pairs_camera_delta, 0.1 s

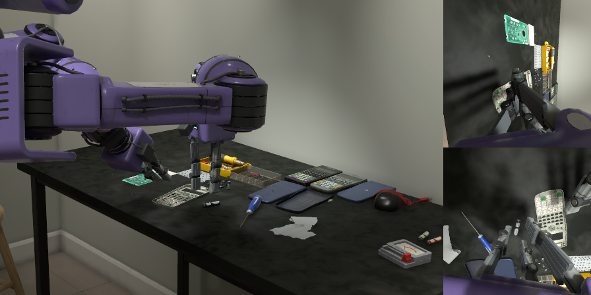R -27 81 1718, -3 96 27, -51 -24 82, 26. L -158 67 1754, 40 48 78, 35 -87 35, 0. Camera 616, 2 -96 -28

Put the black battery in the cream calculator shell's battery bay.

R: position x=+2 y=+6 z=+4 rotation rx=+0.4 ry=+0.1 rz=-0.1 | L: position x=+2 y=+6 z=+1 rotation rx=+2.1 ry=+1.7 rz=+0.8 grip=+1
